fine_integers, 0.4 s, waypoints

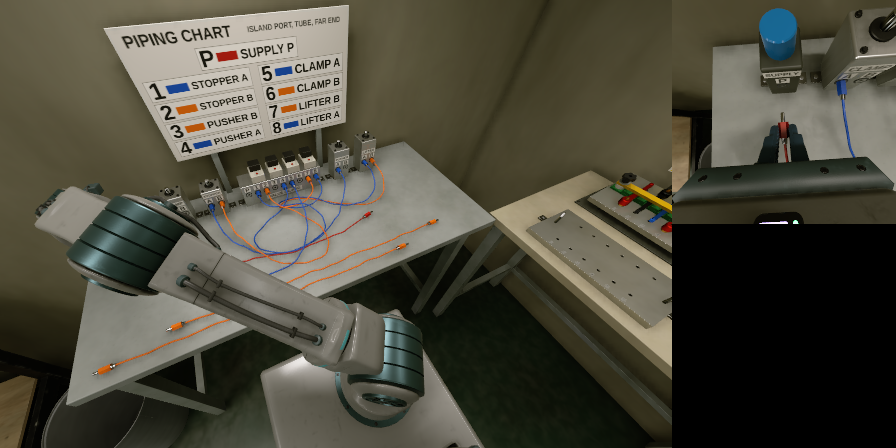R 610 450 76, 42 1 -91, 4 -100 0, 13. Base. Head -24 49. Camera -6 118 638, 60 -27 -76, -41 -91 0
61049,45030,7617,-30642,-589,-6742,1348,0,0,0,-4212,8593

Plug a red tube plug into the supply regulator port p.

63874,44925,6185,-30680,-326,-6798,16,-9,1,0,-4214,8589
